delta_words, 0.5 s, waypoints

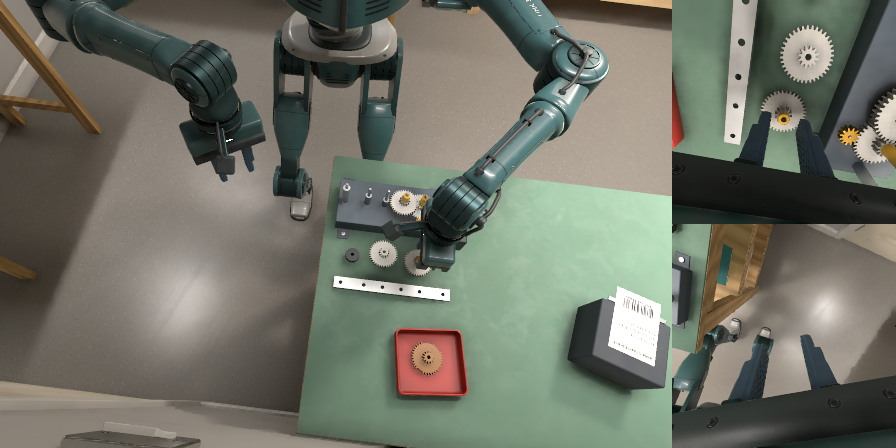R -146 574 365, 0 100 -1, -89 -1 -45, 37. L 196 687 255, 0 100 0, 12 0 99, 29. Base. Camera 735, 4 91 42, 100 -5 0

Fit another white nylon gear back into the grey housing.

R right 0 L down 21 near 1 tipaway 0 B500500500
